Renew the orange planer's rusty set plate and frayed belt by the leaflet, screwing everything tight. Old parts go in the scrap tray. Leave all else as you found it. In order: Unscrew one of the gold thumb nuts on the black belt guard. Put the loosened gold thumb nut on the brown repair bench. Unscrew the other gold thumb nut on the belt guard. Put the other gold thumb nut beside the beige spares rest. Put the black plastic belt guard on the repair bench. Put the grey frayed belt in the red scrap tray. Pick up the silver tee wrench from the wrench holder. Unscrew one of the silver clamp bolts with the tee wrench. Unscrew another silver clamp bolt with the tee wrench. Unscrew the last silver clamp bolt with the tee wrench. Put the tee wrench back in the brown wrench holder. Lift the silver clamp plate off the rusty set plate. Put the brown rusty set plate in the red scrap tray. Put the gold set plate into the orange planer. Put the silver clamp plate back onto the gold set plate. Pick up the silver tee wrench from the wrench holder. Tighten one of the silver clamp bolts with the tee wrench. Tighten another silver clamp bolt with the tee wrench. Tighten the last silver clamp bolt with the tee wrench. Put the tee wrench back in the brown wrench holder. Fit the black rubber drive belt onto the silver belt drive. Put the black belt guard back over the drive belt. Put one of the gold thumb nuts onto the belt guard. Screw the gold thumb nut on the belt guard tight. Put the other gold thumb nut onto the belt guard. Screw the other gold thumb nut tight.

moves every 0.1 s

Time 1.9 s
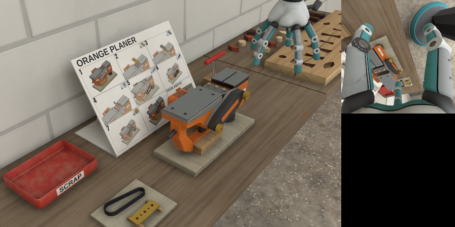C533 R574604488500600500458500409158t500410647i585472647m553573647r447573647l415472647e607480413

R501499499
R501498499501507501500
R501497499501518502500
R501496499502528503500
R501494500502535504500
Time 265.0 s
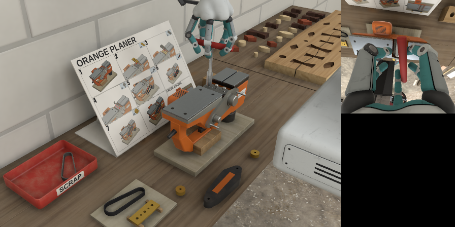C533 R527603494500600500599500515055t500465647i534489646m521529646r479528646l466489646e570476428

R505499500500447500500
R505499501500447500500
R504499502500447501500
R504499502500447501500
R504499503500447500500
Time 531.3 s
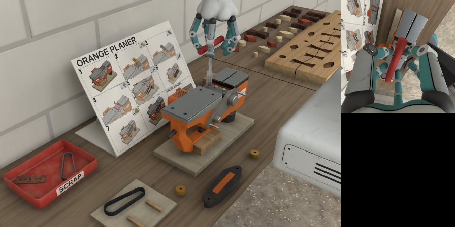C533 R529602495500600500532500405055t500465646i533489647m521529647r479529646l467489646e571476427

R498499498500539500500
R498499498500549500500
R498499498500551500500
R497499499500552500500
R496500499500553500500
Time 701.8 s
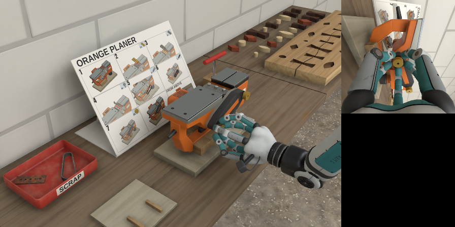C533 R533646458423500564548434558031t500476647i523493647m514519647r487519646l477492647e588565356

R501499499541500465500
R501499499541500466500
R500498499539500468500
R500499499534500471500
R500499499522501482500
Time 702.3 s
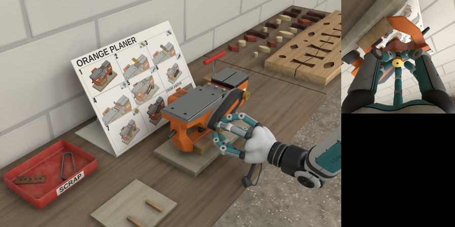C533 R533646458423500564494400493031t500476647i523493647m514519647r486519646l477492647e588565356

R501499499509500493500
hold
hold
R500498499499500501500t500502500i498501500m499499500r500499500l501501500
R500498499498500501500t500505500i495502500m497496500r502497500l505502500
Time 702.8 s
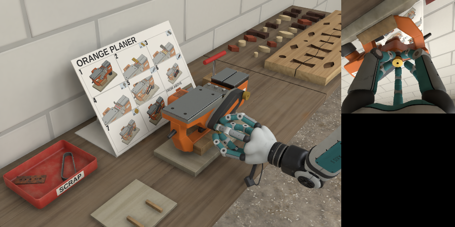C533 R533646458423500564488402486031t500477647i523493647m514519647r486519646l477492647e588565356

R500499499498500502500t500505500i495502500
R501499499496500504500t500505500i494502500m497496500r502496501l505502500
R500499499484500513500t500500499i494502500m497496500r503496501l500500499
R500499499471500524500i496501499m499500500r503496500
R500499499464500531500t500505498i494502497m496496497r503496497l507501497
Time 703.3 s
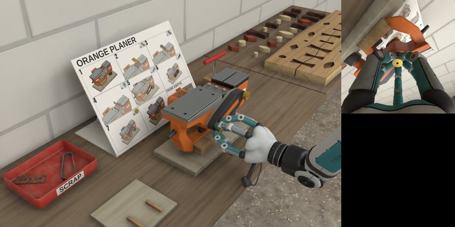C533 R533646458423500564502400503023t500480647i517494648m511515647r488516648l479494647e588565356

R500499499461500533500t500511496i489504493m493491494r506489493l515504494
R500499499460500534500t500515493i483506489m489486490r509483488l520506490
R501499499460500534500i483506489m489485489r509482488l520505489
R501499499460500534500r508481488
R501500499459500534500
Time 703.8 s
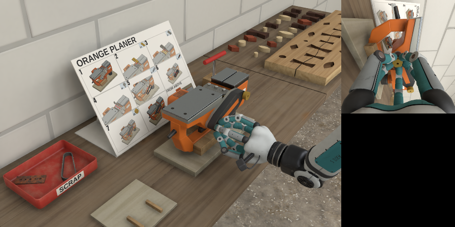C533 R533646458423500564557453568020t500483646i515495646m511513646r491517647l481495647e588565356

R501500499459500534500m489487490r507481489
R501500498459500534500
R500500498460500534500
R500501498460500535500i484506490m488487490r506480489
R500501498460500535500
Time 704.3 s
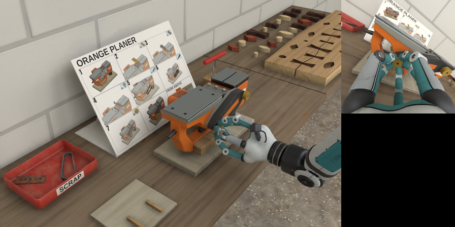C533 R533646458423500564556547568020t500483646i515495646m511513646r491517647l482495646e588565356

R500500497459500534500
R500500497459500534500
R499500497460500534500r505480488l518505490
R499500497460500534500
R499499497460499534500
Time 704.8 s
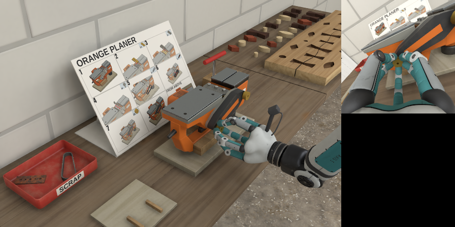C533 R533646458424500564506600507020t500482646i516496647m510514646r490516646l482494646e588565356

R499499497460499534500
R499499497459500534500
R499498496459500534500
R499498497460500535500
R499498497460500535500m490486490l517508490
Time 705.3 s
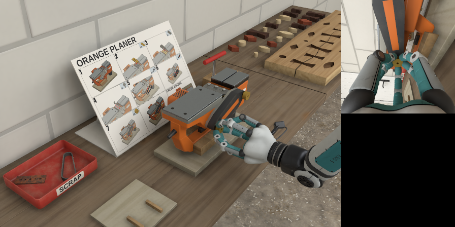C533 R533646458423500564450563441020t500482647i516496647m510514646r489515646l482493646e588565356

R499497497460500534500
R500497497460499534500i482504489l517509490
R500497497460499534500
R500497498462500533500
R500497498464500531500
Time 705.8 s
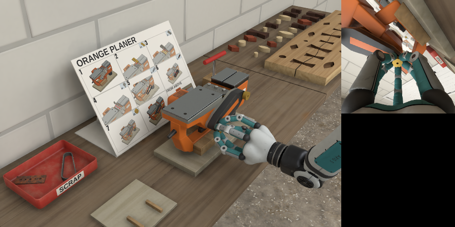C533 R533646458423500564438472426020t500482647i516495646m510513646r489515646l482494647e588565356

R500497498476500521500
hold
hold
R501497498500499500500
Ri483504490m491487491r506481489l517509490
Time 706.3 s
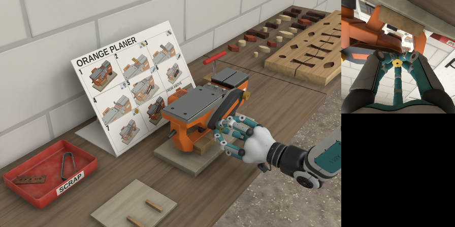C533 R532646458423500564446446435020t500482647i516495646m510513646r489515646l482494647e588565356

hold
R501497498501500500500t500512494i485503492m493489493r507485491l515508492
Rt500505498i494502497m497495497r502493497l506503497
R501498499502500499500t500499500i500501500m500501500r499500500l500499500
R501498499503500498500i500500499r499500500
R500498499503500498500i500500499m500501500r499501500l499500500
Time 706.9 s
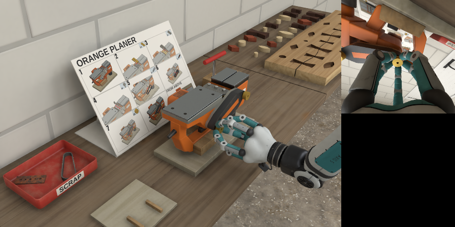C533 R533646458423500564445449434023t500479647i518494647m511515646r488516647l481492647e588565356

R500498499507500494500t500500499i500500499
R500499499514500488500t500498499i501499499m501502499r499502499l497500499
R501499499523500481500t500497499i502499499m502503499r498502499l496500499
R501499499530500475500t500497500r499502500l497500500
R501499499536500470500t500499500l499500500
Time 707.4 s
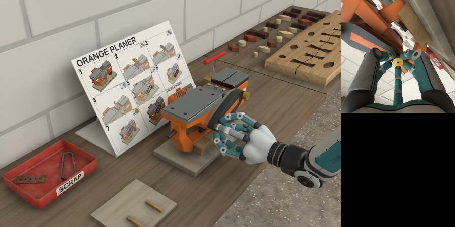C533 R533646458423500564436497423029t500476647i520494646m513517645r487518646l477493647e588565356

R500499499539500467500
R500499499540500466500
R500499499541500466500i501499500
R501499499541500465500m500500501
R501499499541500465500
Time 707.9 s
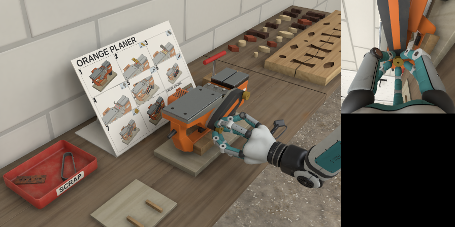C533 R533646458423500564458575449030t500476647i521493646m513518646r487519646l477493647e588565356

R500499499541500466500i501500500
R500499499541500466500m500501500r499500500
R500499499541500465500m501501500
R501499499541500465500
R501499499541500466500
